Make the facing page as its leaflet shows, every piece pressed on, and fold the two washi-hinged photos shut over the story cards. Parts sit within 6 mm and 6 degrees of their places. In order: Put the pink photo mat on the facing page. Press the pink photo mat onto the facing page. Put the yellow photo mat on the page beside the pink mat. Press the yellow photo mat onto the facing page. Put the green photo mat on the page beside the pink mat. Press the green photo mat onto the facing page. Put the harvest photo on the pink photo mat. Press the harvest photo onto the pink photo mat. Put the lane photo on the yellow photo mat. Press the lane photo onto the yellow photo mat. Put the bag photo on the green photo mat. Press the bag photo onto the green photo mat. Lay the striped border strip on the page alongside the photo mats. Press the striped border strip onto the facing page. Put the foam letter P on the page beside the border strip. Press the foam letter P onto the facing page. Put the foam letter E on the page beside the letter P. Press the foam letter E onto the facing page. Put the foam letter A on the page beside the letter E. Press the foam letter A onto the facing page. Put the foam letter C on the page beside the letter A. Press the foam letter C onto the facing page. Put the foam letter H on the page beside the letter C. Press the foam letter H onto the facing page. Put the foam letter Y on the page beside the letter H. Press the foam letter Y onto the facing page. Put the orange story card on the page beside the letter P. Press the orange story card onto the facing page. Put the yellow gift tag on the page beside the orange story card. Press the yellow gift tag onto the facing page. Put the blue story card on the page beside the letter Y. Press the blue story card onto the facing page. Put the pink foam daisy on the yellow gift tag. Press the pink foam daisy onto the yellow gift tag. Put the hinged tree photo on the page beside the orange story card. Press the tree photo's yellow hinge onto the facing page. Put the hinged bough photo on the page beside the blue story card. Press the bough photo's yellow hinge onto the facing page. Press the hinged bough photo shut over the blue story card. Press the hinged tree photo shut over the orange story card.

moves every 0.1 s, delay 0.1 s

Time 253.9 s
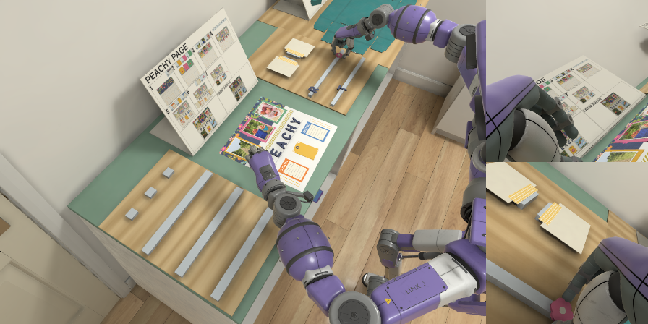C555 R598730542500600500416500554013t515528624i515567625m507543574r490540566e672671479 L511714398473571565528570434020t515471624i523436625m506436625r490460566e555684282

R500495500i501496499m500500497r500500497
R498491494500499500500m500500497r500501498
R495487485
R490485472
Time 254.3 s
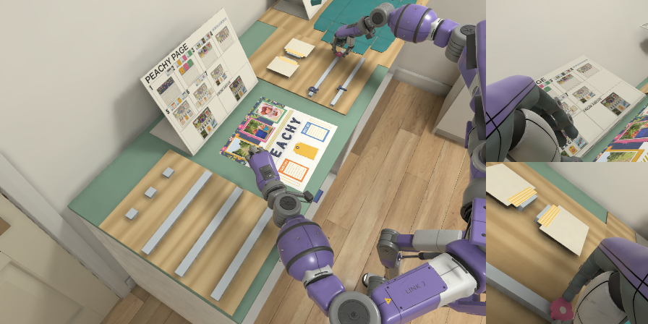C555 R598728541500600500415500553012t515528624i515567625m507544570r490541562e673671479 L511714398473571565528570434020t515471624i523436625m506436625r490460566e555684282

R486487460500499500500
R483490451
R481493447
R481495448499499500500
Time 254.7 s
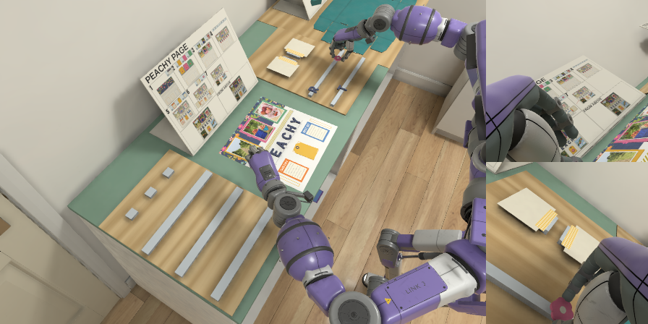C555 R593723526500600501415499552012t515528624i515567625m507544569r490541561e679669478 L511714398473571565528570434020t515471624i523436625m506436625r490460566e555685282

R482497449499498499500
R481498448
R481498449500499500500
R481499448499498500500e490497503
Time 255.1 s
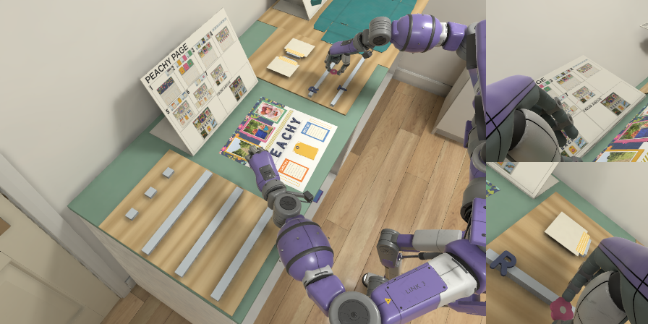C555 R585721504500600501414500551012t515528624i515567625m507544569r490541561e680669478 L511714398473571565528570434020t515471624i523436625m506436625r490460566e555685282

R482500448499498500500
R482499449
R481501447499499500500
R481501447499498500500
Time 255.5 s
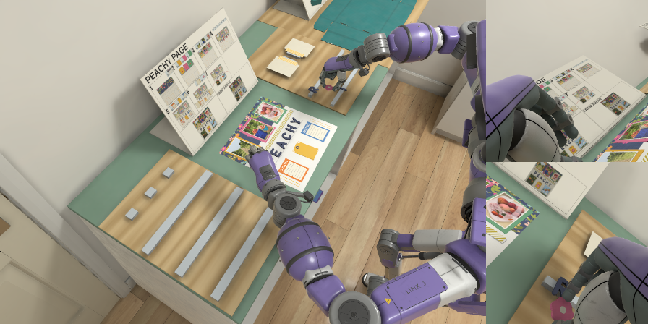C555 R577721482500600501413499549012t515528624i515567625m507544569r490541561e674669479 L511714398473571565528570434020t515471624i523436625m506436625r490460566e555684282

R481502448e466500501
R481502448e463498500
R482502449500499500500
R482503449500498499500
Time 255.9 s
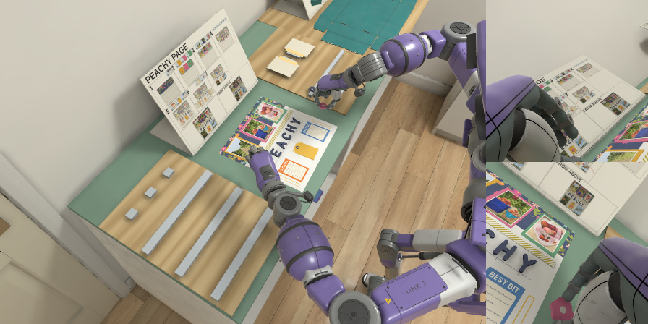C555 R569721460500600500412500548012t515528624i515567625m507544569r490541561e660669480 L511714398473571565528570434020t515471624i523436625m506436625r490460566e555684282

R482504448t501504499m500500499r500500499
R482506449500499500500e452503488
R482507449e452503485
R484508456500498500500e459506484 L500500500
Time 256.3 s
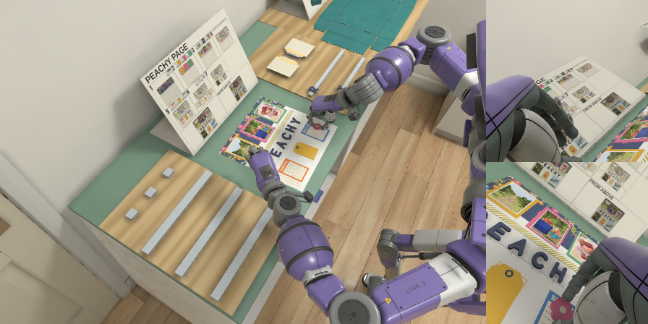C555 R562723438500600500411500546012t515528624i515567625m507544568r490541561e641670476 L511714398473571565528570434020t515471624i523436625m506436625r490460566e555684282

R488510468e470507486
R494509483e484504492
R498505493
hold
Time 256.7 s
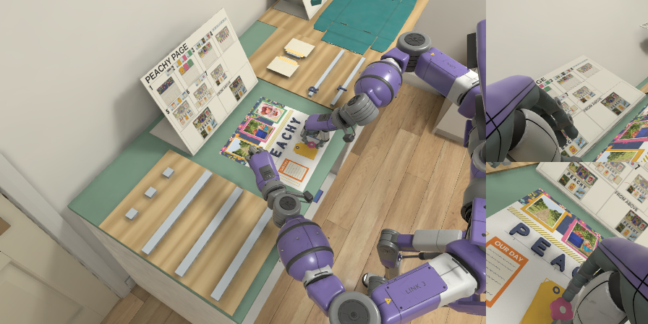C555 R557726424500600501411500545012t515528624i515567625m507544568r490541560e628672471 L511714398473571565528570434020t515471624i523436625m506436625r490460566e555685282

hold
hold
R498507501500501500500
R496513502500502500500
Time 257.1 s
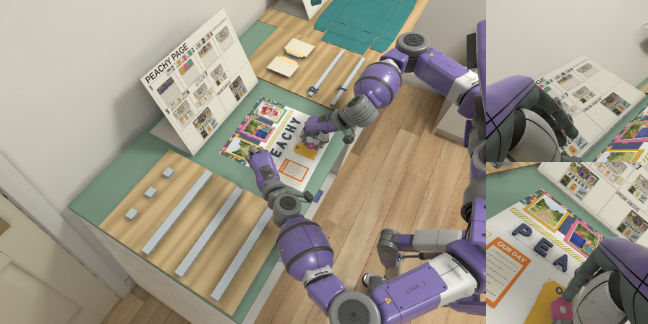C555 R557727423500600500411500545012t515528624i515567625m507544568r490541560e627672471 L511714398473571565528570434020t515471624i523436625m506436625r490460566e555685282

R497513501
R499510501
R500507501
R500504501t501503500
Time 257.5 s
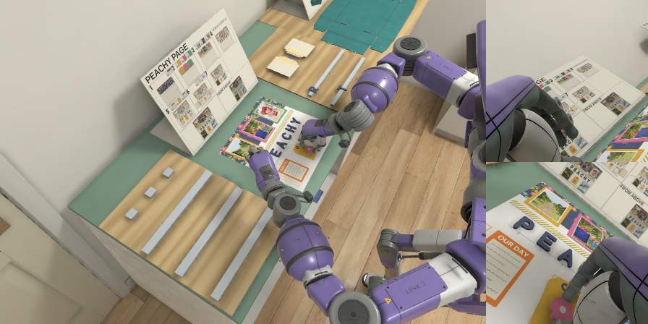C555 R556732424500600500411500546012t515528624i515567625m507544568r490541560e627675470 L511714398473571565528570434020t515471624i523436625m506436625r490460566e555685282

Rt500501500i500499500
Rt500499500i500501500
Ri500502500
Rt500498500i500502500
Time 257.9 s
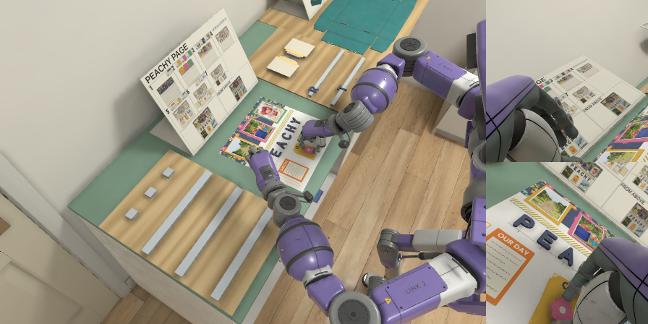C555 R556733424500600500411500546014t516527624i515568625m507544568r490541560e627676470 L511714398473571565528570434020t515471624i523436625m506436625r490460566e555685282

Rt500497500i500503500
Rt500496500m500500501r500500501
Rm500500504r500499503
R500499500t500498500m500500505r500499504
